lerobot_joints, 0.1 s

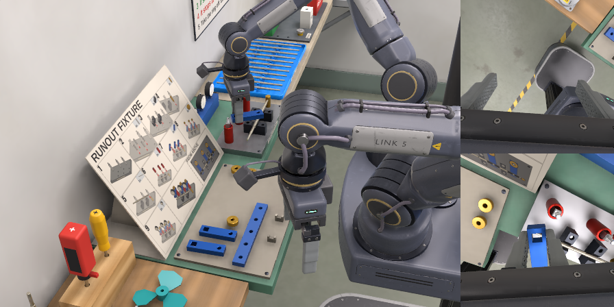R joints 17 39 30 96 -44 61 5, 489 -192 922, 0 1 -100, 48 -88 -1, 23. L joints -23 -31 -33 110 -36 93 16, 210 415 1110, 0 0 -100, 42 -91 0, 110. Torso joints 516. Base. Camera 102 1078 1775, 25 -76 -59, -96 -28 -4
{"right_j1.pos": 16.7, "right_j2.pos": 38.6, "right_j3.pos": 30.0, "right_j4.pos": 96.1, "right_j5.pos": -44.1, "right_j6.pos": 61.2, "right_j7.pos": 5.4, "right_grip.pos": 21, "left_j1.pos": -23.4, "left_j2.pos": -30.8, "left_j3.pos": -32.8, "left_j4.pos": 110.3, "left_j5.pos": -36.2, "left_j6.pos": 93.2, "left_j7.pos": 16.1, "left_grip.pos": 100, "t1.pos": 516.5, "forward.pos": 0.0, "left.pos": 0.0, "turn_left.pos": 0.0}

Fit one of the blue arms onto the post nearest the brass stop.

{"right_j1.pos": 21.1, "right_j2.pos": 36.1, "right_j3.pos": 27.9, "right_j4.pos": 93.4, "right_j5.pos": -41.8, "right_j6.pos": 61.9, "right_j7.pos": 4.8, "right_grip.pos": 0, "left_j1.pos": -23.4, "left_j2.pos": -30.8, "left_j3.pos": -32.8, "left_j4.pos": 110.4, "left_j5.pos": -36.2, "left_j6.pos": 93.2, "left_j7.pos": 16.2, "left_grip.pos": 100, "t1.pos": 516.5, "forward.pos": 0.1, "left.pos": -0.1, "turn_left.pos": 0.0}
